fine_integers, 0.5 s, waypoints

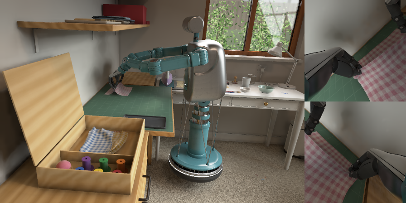R 694 -93 60, 2 0 -100, 100 -1 2, 0, tips 14 37 125, 25 47 125, 9 50 126. L 697 92 59, 2 0 -100, -100 2 -2, 0, tips 16 -39 125, 25 -51 126, 8 -52 127. Base. Camera 315 1774 532, 5 -95 -32, -100 -6 4
69393,-9300,5970,22252,21945,200,0,1428,3655,12546,2479,4703,12463,860,5009,12607,69693,9195,5866,-21973,22336,-228,0,1565,-3878,12541,2514,-5083,12589,823,-5170,12654,0,0,0

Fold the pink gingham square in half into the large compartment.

69381,-9293,6356,22342,22012,6,0,1698,5805,11788,2137,3898,12130,573,4038,12086,69556,9151,6167,-21972,22335,-227,0,1692,-5859,11836,2134,-4018,12168,586,-4177,12131,1,2,0
